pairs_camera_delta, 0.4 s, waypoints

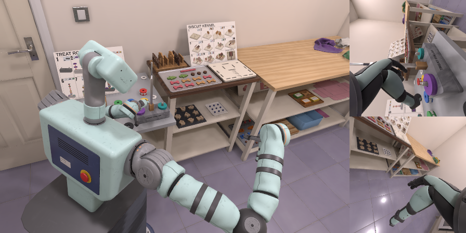R 343 137 914, -8 75 65, 53 -53 67, 81, tips 13 -10 103, 18 89 104, 3 90 105. L -192 -55 1275, -33 13 94, -74 58 -34, 43, tips 13 -1 100, 13 -78 101, 5 -37 63. Base. Camera 942, 8 -75 -65

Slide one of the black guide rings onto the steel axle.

R: position x=+0 y=+0 z=+0 thumb thumb_x=+0 thumb_y=+0 thumb_z=+0 index index_x=+0 index_y=+0 index_z=+0 | L: position x=-41 y=+10 z=-15 rotation rx=-14.4 ry=+4.2 rz=-19.5 thumb thumb_x=+0 thumb_y=+1 thumb_z=-1 index index_x=+0 index_y=+0 index_z=+0 middle middle_x=+0 middle_y=-1 middle_z=+0 | base forward=+0 left=+0 turn_left=+0.0
